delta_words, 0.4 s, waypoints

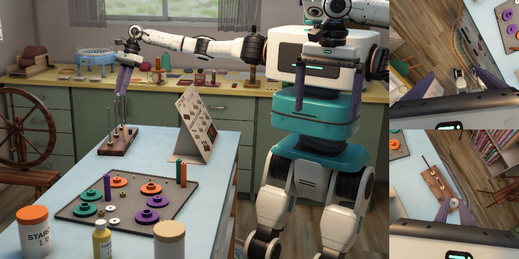R -313 467 1874, -27 93 -25, -69 0 73, 28. L 330 318 1093, 0 100 0, -81 0 59, 128. Base. Camera 1419, 0 32 95, 100 -1 0

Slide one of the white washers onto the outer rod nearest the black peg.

R down 81 tipaway 0 close 10 B500500500
